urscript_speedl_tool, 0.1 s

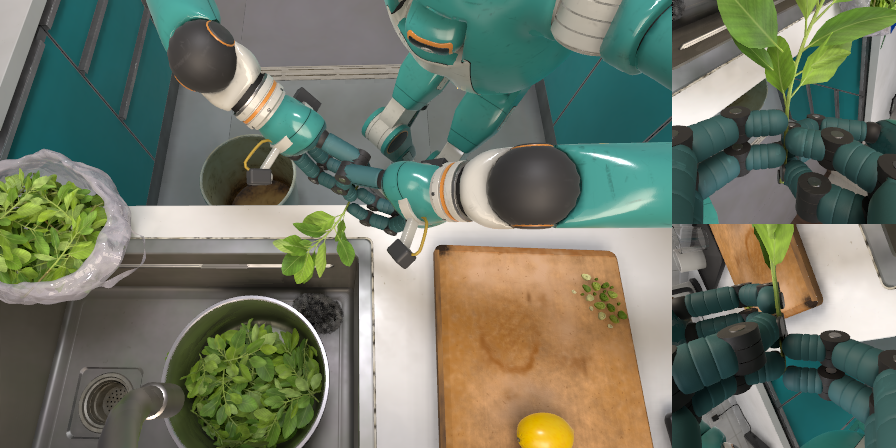R 11 500 256, 71 62 -34, -52 78 35, 0, tips 0 -8 129, 12 7 131, -12 6 130. L -4 501 235, -67 69 29, -63 -73 28, 0, tips 0 9 130, 12 -6 131, -12 -6 130. Camera 1481, -4 93 37, 100 4 0

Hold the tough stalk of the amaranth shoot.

speedl(in_tool([0.000, 0.000, 0.000, 0.00, 0.00, 0.00]), a=5) # right
rq_move(255) # right
set_thumb([0.000, 0.000, 0.000]) # right
set_index([0.000, 0.000, 0.000]) # right
set_middle([0.000, 0.000, 0.000]) # right
speedl(in_tool([0.000, 0.000, 0.000, 0.00, 0.00, 0.00]), a=5) # left
rq_move(231) # left
set_thumb([0.000, 0.039, 0.009]) # left
set_index([0.000, -0.051, -0.002]) # left
set_middle([0.000, -0.044, 0.006]) # left
